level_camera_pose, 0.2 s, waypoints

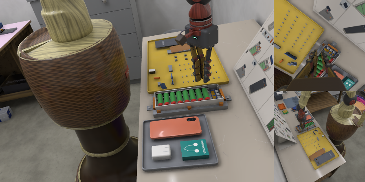R 134 475 691, 0 100 -1, 58 -1 -81, 14. Camera 1314, -11 58 81, 98 19 0
R534619423500600499558499419014

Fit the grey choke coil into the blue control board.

R530619427500600500520500402014
